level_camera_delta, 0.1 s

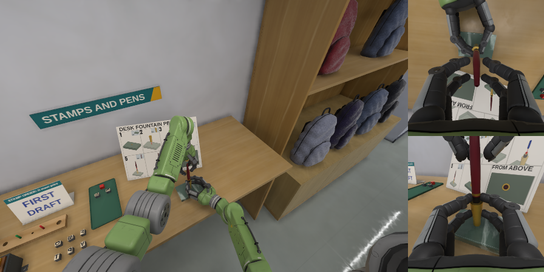R -71 733 487, -75 9 65, 66 0 75, 8, tips 18 -11 146, 18 13 146, -18 16 147, -18 -14 147. L -84 646 506, 0 100 0, -84 0 -55, 21, tips 19 19 146, 18 -18 146, -18 -19 146, -18 18 147. Base. Camera 806, 0 66 75, 100 0 0

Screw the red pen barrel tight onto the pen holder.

R500500500500500500492t501513494i499479491m499478491r499524488 L500500500500501500492t500496500i500505500m500504500r500495500 B500500500
